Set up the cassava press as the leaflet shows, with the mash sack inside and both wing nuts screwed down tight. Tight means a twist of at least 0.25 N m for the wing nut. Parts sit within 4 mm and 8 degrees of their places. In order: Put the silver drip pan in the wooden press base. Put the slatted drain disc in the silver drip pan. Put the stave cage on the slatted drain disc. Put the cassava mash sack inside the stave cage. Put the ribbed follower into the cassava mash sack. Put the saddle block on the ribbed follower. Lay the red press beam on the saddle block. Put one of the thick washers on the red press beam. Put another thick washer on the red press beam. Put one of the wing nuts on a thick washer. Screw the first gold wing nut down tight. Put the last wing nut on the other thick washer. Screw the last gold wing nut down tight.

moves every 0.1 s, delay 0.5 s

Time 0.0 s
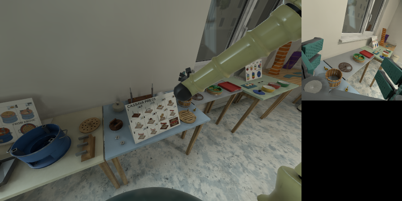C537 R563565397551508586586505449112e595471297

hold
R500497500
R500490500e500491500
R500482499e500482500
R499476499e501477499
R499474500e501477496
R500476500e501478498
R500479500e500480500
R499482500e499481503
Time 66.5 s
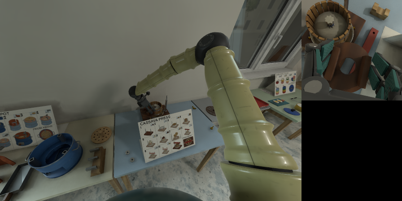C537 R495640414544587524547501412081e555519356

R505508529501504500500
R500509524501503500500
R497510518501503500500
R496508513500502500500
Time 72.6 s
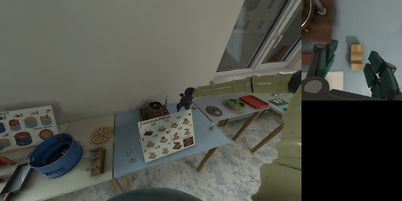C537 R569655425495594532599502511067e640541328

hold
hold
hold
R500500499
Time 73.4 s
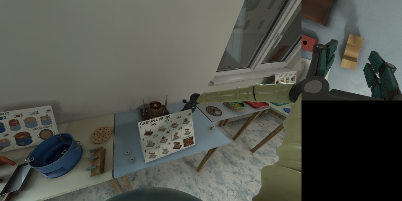C537 R576667423488595528594502535067e645549326

hold
hold
R499511505
R499523510
R498528512
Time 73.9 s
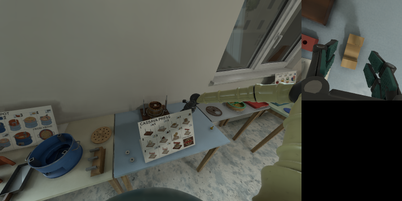C537 R576667423488595528594502534067e645549326

R498526511
R498522508
R498518506
R498513505
R498509503
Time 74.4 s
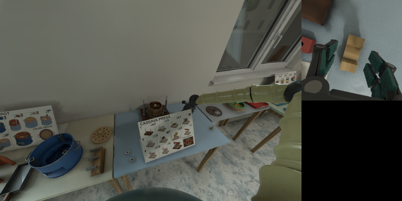C537 R576672425488595528594502534067e642551329

R499504501
hold
hold
hold
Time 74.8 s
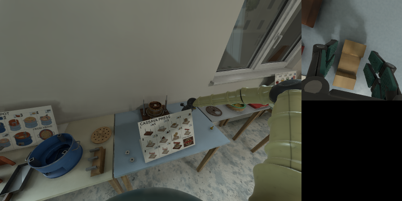C537 R576682429488595528594502534067e638556335

R500500500
hold
hold
R500499501
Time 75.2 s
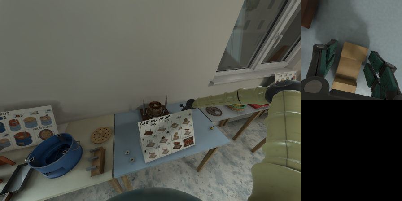C537 R575685430488595528594502534067e636557336

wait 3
R499499499500500499460
R499499499500500499460
R499499500500500500460
hold
hold
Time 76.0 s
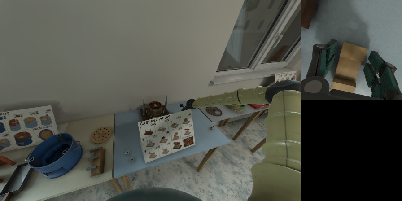C537 R575685430488595528594502534067e636557336

R500500499500500500460
R500500499500500500460
R499500500500500500490
R499496500500500500490
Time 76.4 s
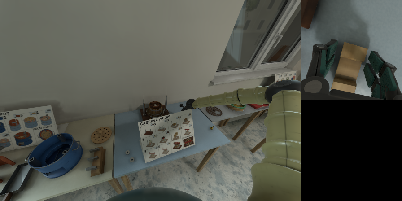C537 R575685430489595528594501534067e636557336

R500488500500500500490
R500480500
R499475500
R499473501
R499474501
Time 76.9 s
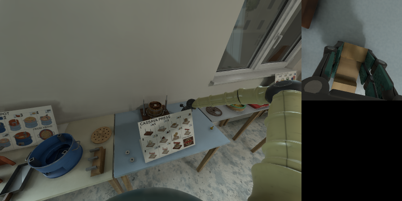C537 R575685430488595528594502534043e636557336

R499481500
R500491499
hold
R499500500
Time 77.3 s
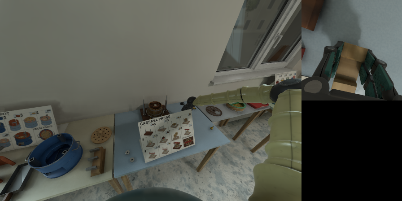C537 R575678430488595528594502534043e638554334

hold
hold
hold
hold
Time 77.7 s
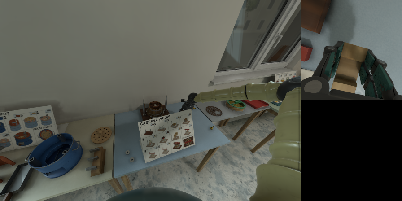C537 R575670430488595528594502534043e640551331

hold
R483489502
R465480503500501500500
R455473502500502499500
R454471500
R453468499501501500500
